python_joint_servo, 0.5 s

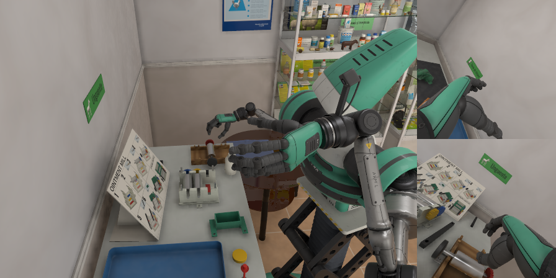R joints -33 18 73 102 93 -59 -54, 221 -640 148, 50 -6 -86, 84 -19 50, 45, tips 15 17 124, 24 77 126, 6 77 125, -10 41 66, -21 39 60. L joints 78 46 -17 126 43 -95 124, 459 194 672, 74 -66 -11, -66 -75 4, 96, tips 15 12 123, 21 -106 124, 4 -106 125, -13 -107 122, -28 -104 102. Torso joints 330. Base. Camera 684 649 986, -27 -80 -53, -95 33 -2
right.servo_j([-0.578, 0.321, 1.269, 1.780, 1.631, -1.026, -0.947])
right.gripper.move(0.045)
right.move_thumb(0.015, 0.017, 0.124)
right.move_index(0.024, 0.077, 0.126)
right.move_middle(0.006, 0.077, 0.125)
right.move_ring(-0.010, 0.041, 0.066)
right.move_little(-0.021, 0.039, 0.060)
left.servo_j([1.361, 0.797, -0.293, 2.205, 0.758, -1.659, 2.165])
left.gripper.move(0.096)
left.move_thumb(0.015, 0.012, 0.123)
left.move_index(0.021, -0.106, 0.124)
left.move_middle(0.004, -0.106, 0.125)
left.move_ring(-0.013, -0.107, 0.122)
left.move_little(-0.028, -0.104, 0.102)
torso.move(0.330)
base.move(0.000, 0.000, 0.000)

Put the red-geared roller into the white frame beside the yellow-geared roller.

right.servo_j([-0.568, 0.219, 1.319, 1.797, 1.604, -1.020, -1.019])
right.move_index(0.024, 0.078, 0.126)
right.move_little(-0.021, 0.040, 0.060)
left.servo_j([1.360, 0.797, -0.293, 2.206, 0.757, -1.658, 2.166])
